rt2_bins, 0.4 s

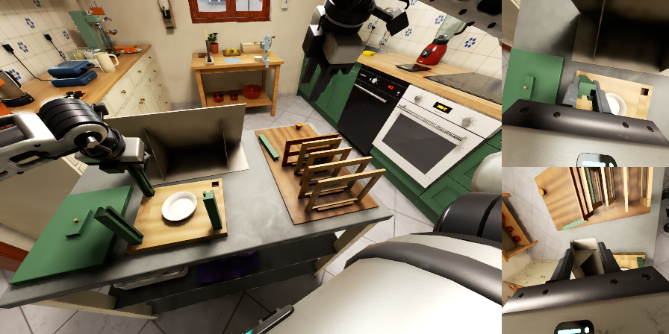R 407 -332 364, 36 -11 -93, -89 27 -38, 46. L 545 107 184, 50 1 -87, -25 -96 -15, 23. Base. Head -26 45. Camera 113 -36 505, 63 -31 -71, -44 -90 0

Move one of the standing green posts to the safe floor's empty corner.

0 128 128 128 128 128 128 148 129 129 126 124 134 129 224 128 128 128 128 128
